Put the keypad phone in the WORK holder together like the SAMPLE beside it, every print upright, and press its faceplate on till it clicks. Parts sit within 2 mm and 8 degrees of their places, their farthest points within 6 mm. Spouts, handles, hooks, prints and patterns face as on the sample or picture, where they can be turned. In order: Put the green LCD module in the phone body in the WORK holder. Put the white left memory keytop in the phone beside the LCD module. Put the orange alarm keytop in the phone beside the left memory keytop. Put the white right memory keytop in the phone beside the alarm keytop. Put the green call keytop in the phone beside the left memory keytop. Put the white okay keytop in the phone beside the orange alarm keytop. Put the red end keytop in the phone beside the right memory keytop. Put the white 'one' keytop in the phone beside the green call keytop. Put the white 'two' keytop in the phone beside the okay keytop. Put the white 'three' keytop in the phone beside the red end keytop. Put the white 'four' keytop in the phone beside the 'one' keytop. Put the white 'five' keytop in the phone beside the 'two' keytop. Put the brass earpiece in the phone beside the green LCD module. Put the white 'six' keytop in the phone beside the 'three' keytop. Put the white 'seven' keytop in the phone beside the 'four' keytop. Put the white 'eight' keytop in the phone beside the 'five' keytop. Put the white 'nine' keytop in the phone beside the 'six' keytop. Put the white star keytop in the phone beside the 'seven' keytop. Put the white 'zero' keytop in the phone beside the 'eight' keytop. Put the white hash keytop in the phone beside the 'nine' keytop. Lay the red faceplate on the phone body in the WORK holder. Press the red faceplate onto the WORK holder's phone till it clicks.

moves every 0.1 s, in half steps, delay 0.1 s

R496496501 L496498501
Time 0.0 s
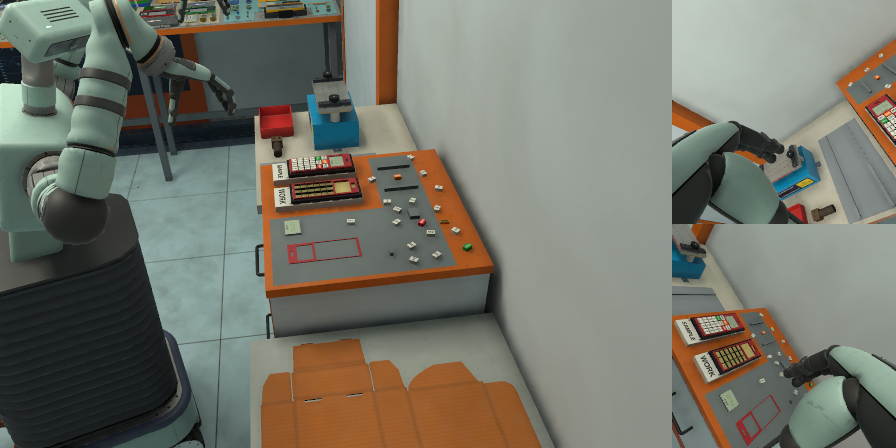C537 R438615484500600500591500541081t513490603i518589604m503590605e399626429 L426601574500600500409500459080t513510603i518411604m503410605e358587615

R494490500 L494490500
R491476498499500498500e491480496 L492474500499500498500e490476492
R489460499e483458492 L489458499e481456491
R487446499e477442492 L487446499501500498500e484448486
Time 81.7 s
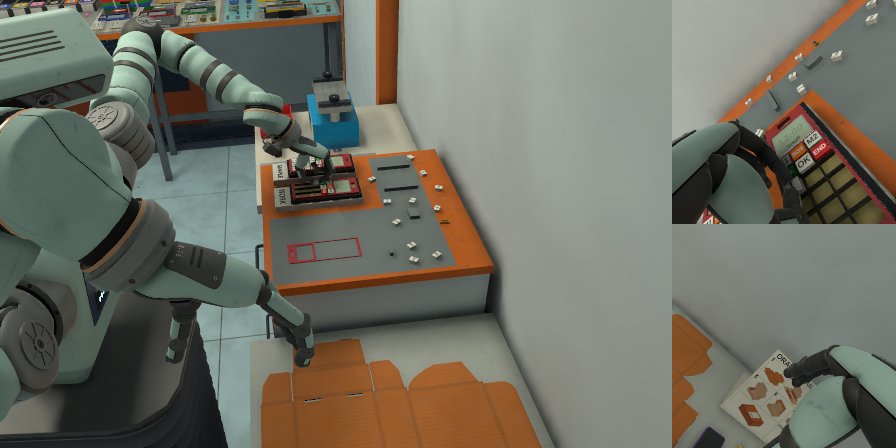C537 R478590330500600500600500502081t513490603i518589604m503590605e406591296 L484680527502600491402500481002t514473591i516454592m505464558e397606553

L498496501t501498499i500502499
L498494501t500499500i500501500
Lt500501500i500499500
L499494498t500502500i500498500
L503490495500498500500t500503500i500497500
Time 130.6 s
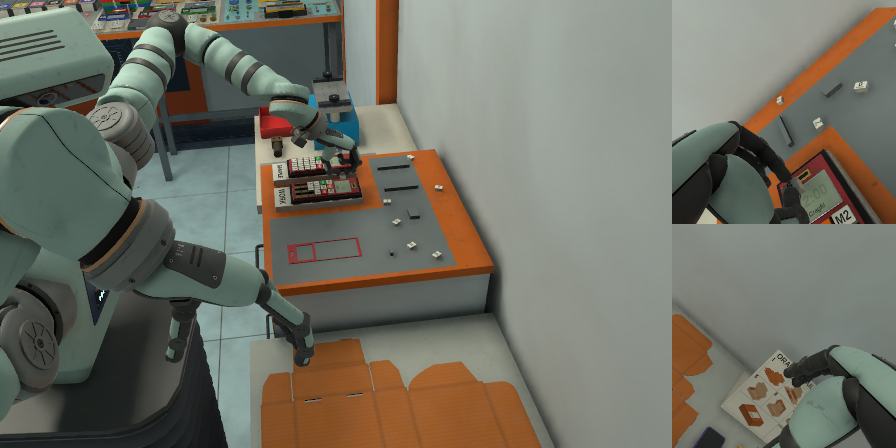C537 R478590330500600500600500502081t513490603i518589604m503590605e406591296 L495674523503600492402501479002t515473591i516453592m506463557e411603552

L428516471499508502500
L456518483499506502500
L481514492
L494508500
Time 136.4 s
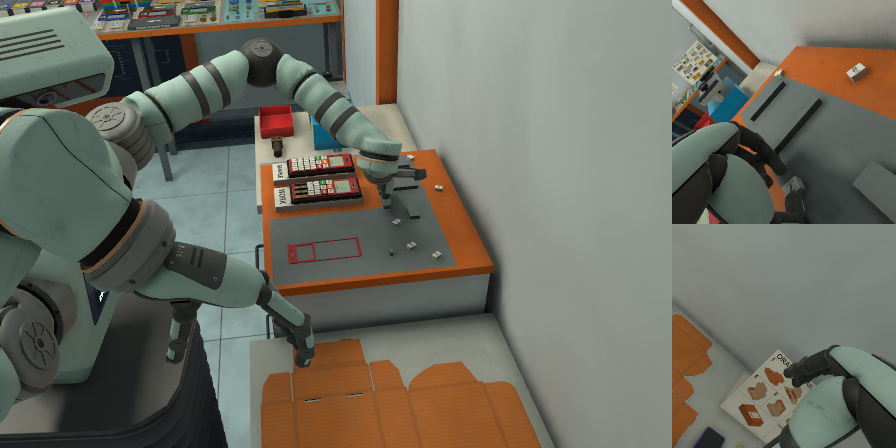C537 R478590330500600500600500502081t513490603i518589604m503590605e406591296 L521686516505600500500500400011t515477591i515444592m506463562e460609525

hold
Lt500497500i500503500
Lt500495500i500505500
Li500505500
Li501506500
Lt500498500i501506500
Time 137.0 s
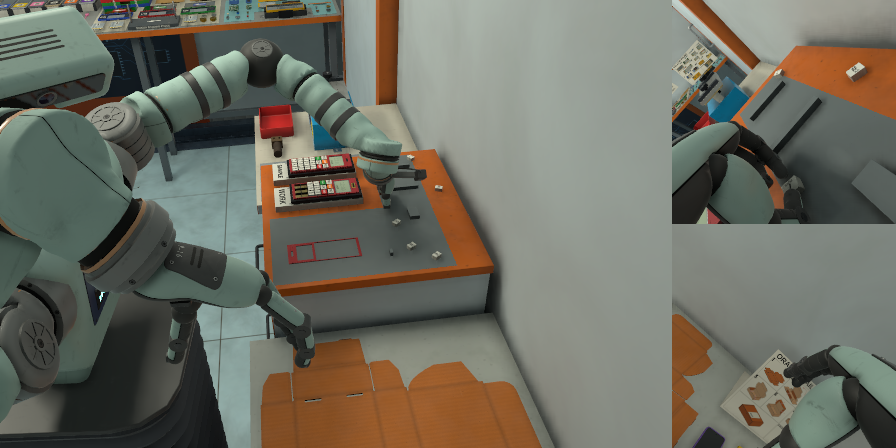C537 R478590330500600500600500502081t513490603i518589604m503590605e406591296 L521686516505600500500500400005t515474591i515448592m506463562e460609525

Li501506500
Lt500501500
Lt500500499i500502498
L496498501500498500500t500499498m500500498
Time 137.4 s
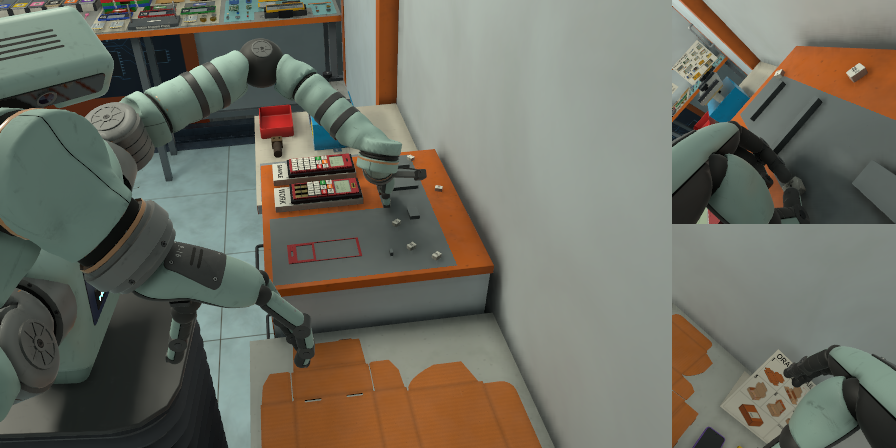C537 R478590330500600500600500502081t513490603i518589604m503590605e406591296 L521686515505600500500500400003t515473591i516453593m506463562e460609525

L494496502500496500500t500496498i500503498m500500497
L490490503500492500500
L479478506499478498500m500500498
L465466507499464498500
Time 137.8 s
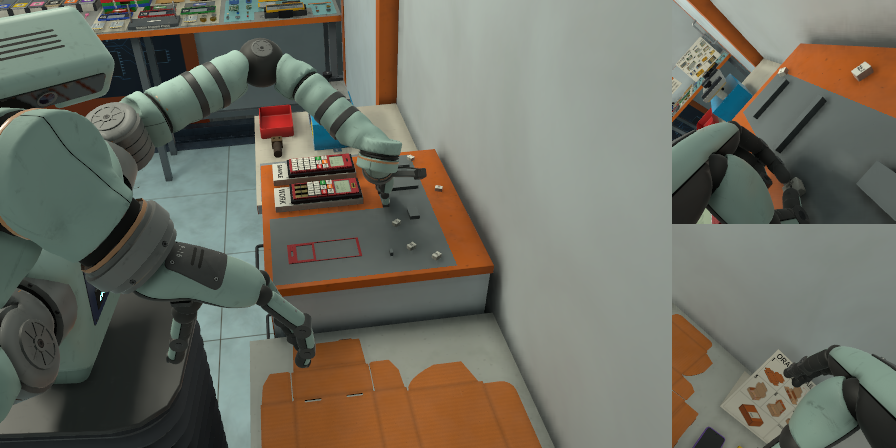C537 R478590330500600500600500502081t513490603i518589604m503590605e406591296 L520685516505600500504500400003t514474590i515454592m506463559e460609525

L449458509500448500500
L439456512502436499500
L436462515502430499500
L433472513500428500500
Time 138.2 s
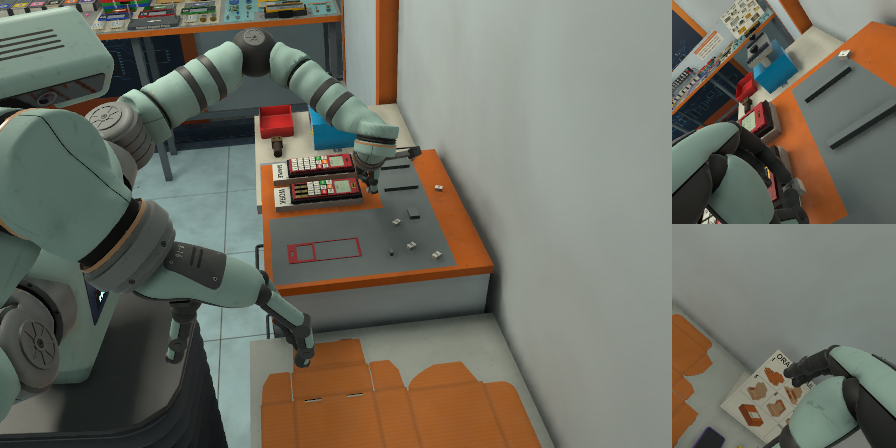C537 R478590330500600500600500502081t513490603i518589604m503590605e406591296 L510677518507600502540500408003t514474590i515454592m506463558e457604527

L433484513500428500500
L434492515500428500500
L432498516501426502500
L431500514501426502500
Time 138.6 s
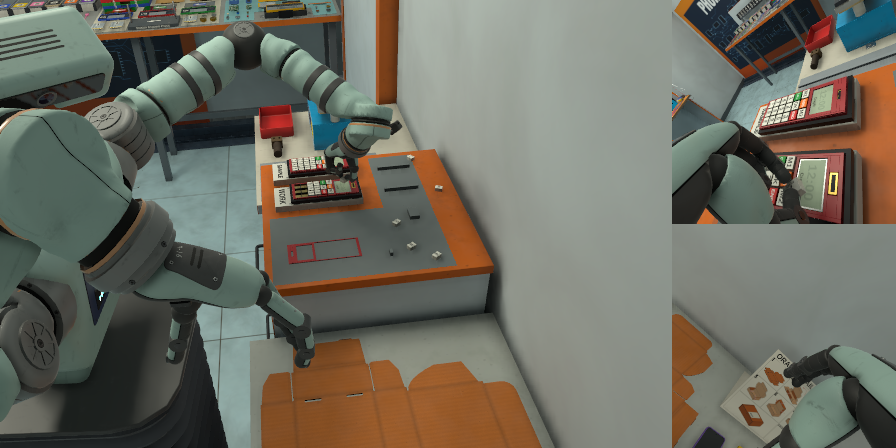C537 R478590330500600500600500502081t513490603i518589604m503590605e406591296 L496674521506600506581499442003t514474590i515454592m506463558e451603533

L433502513500428500500
L438504514502432499500
L447512512501442502500
L459516509501456502500
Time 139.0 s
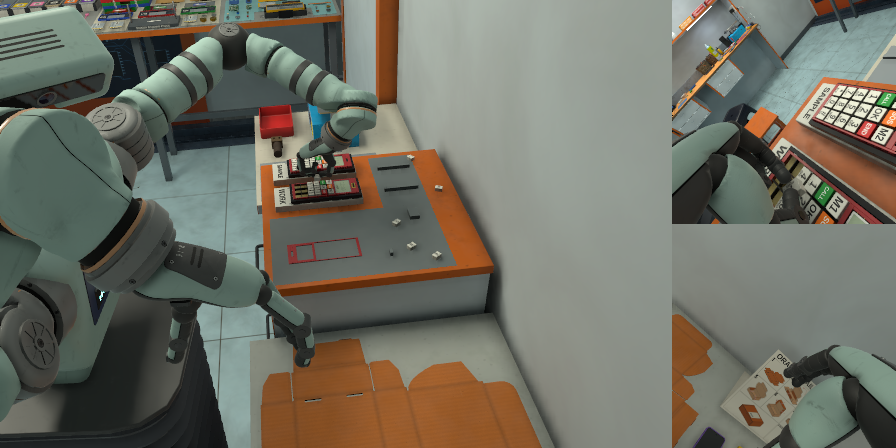C537 R478590330500600500600500502081t513490603i518589604m503590605e406591296 L482674524502600509600499492003t514474590i515454592m506463558e442607542

L472514505500472500500
L486508502500486500500
L494502500
hold
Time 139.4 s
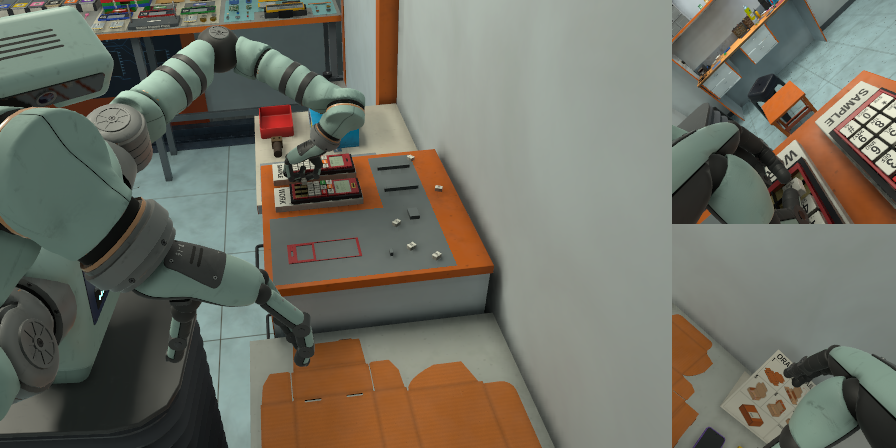C537 R478590330500600500600500502081t513490603i518589604m503590605e406591296 L476678525499600509599499516003t514474590i515454592m506463558e436610546

hold
hold
L498498501500492500500
L498500501500484500500
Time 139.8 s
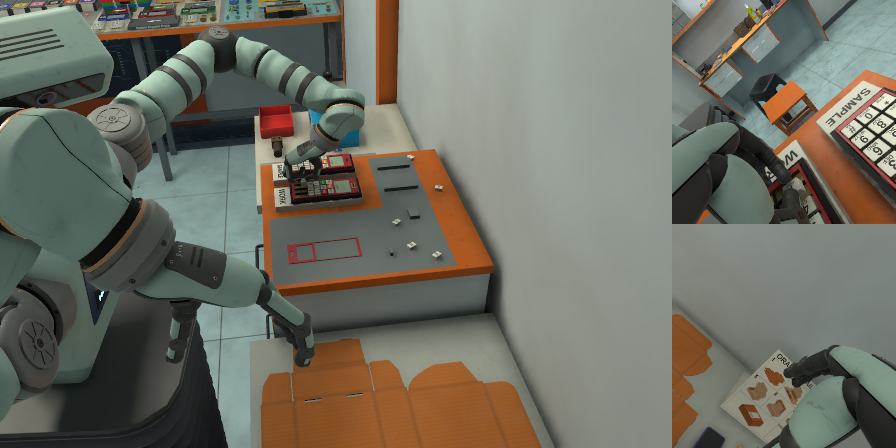C537 R478590330500600500600500502081t513490603i518589604m503590605e406591296 L475678525499600509599499517003t514474590i515454592m506463558e436610546

L498502501
L498504501
L498504501t501497499m500500499
L498502501
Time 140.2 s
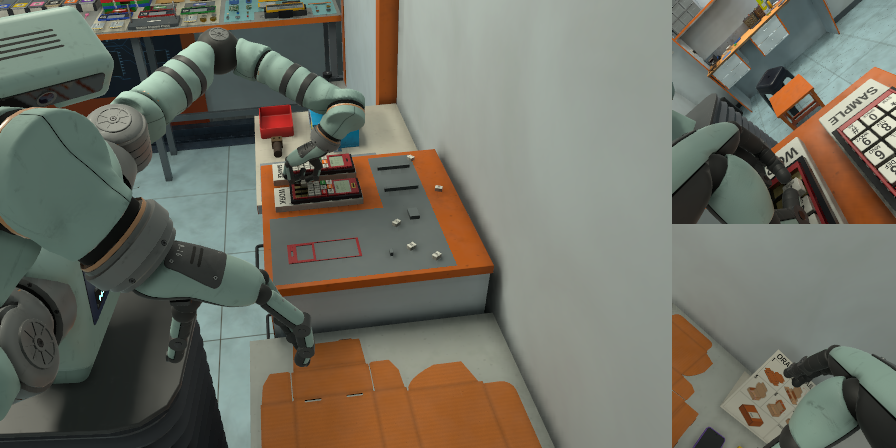C537 R478590330500600500600500502081t513490603i518589604m503590605e406591296 L475679525498600509597500523003t514474590i515454592m506463558e436610546

L498500501
L498500501
hold
L498500501
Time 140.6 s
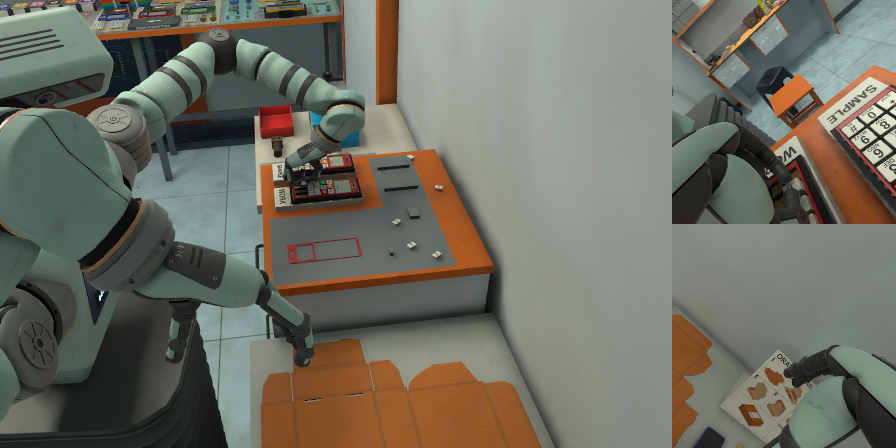C537 R478590330500600500600500502081t513490603i518589604m503590605e406591296 L475680525498600509597499523003t515474590i515454592m506463557e436611546

hold
hold
hold
hold
L498496499
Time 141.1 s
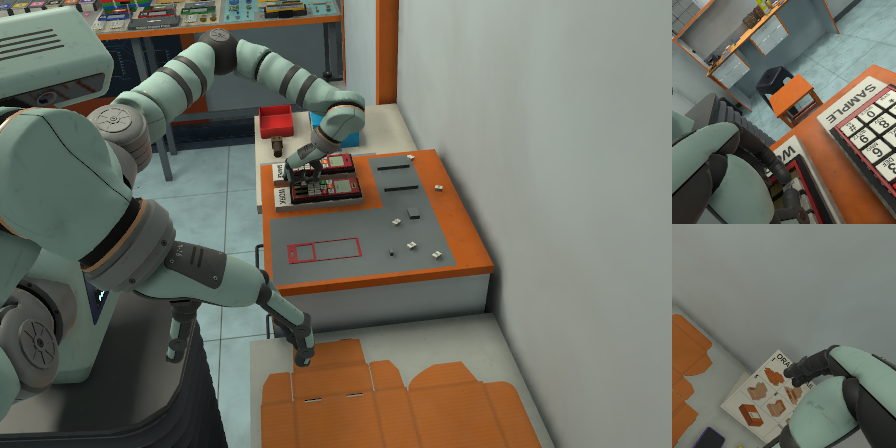C537 R478590330500600500600500502081t513490603i518589604m503590605e406591296 L475680525498600509597499523003t515474591i515454592m506463557e436611546

hold
hold
Lt501497499
L498496499t500499500i500501500
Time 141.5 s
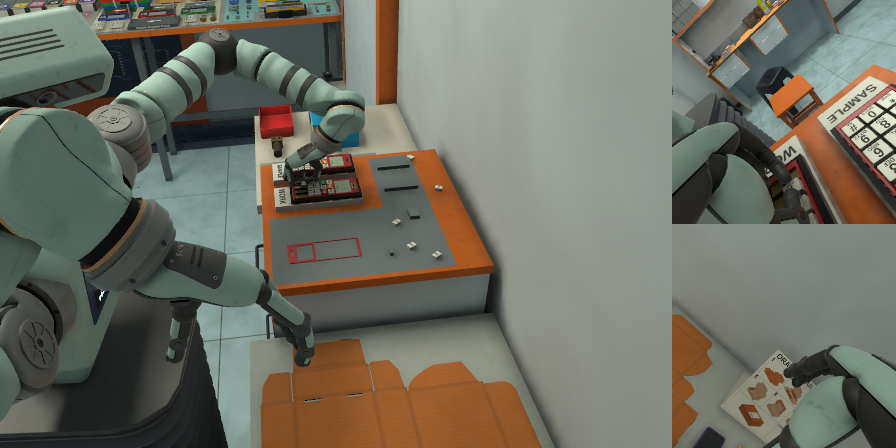C537 R478590330500600500600500502081t513490603i518589604m503590605e406591296 L475680525498600509597499523003t515474591i515454592m506463557e436611546

L498494499t500501500i500499500
L498494499500498500500t500502500i500498500
L501490498500496500500t500503500i500497500
L507484494500492500500t500506500i499491500m500500502
